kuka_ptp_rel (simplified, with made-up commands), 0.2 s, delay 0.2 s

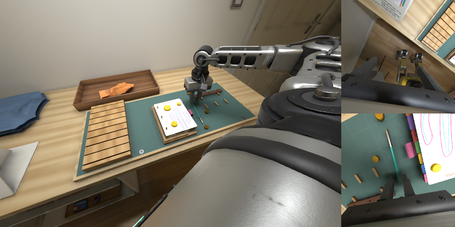R joints 72 89 -81 112 -93 82 -128, 343 -424 56, 0 0 -100, 48 88 1, 23. L joints 157 56 -115 112 135 -107 54, 298 248 364, 0 0 -100, 0 -100 0, 110. Torso joints 356. Base. Head -41 48. Camera 99 -52 428, 51 -45 -74, -66 -75 0

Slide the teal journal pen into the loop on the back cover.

R: PTP_REL {A1 -1.43, A2 -0.72, A3 -0.95, A4 -0.50, A5 -1.32, A6 -1.69, A7 -0.11}
L: PTP_REL {A1 0.06, A2 0.07, A3 0.01, A4 0.06, A5 0.02, A6 -0.03, A7 0.03}
